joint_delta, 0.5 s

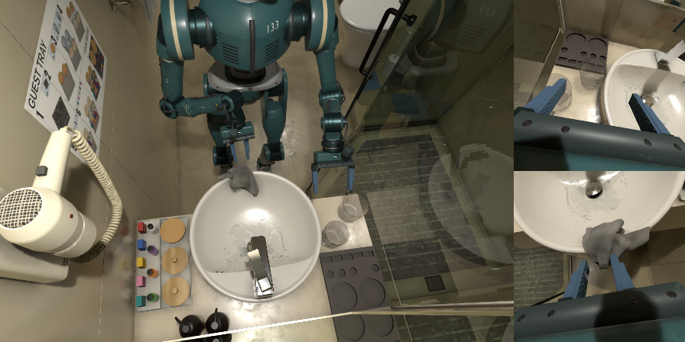R joints 7 15 -50 134 -10 -102 43, 344 -58 928, 56 7 -82, 11 -99 -1, 35. L joints 14 17 -12 122 7 -81 18, 527 219 1003, 78 -2 -62, -2 -100 0, 102. Torso joints 465. Base. Camera 854 -99 1912, -41 8 -91, 13 99 3

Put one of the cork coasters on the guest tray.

R562480496527502500451500 L645463449509615250465500
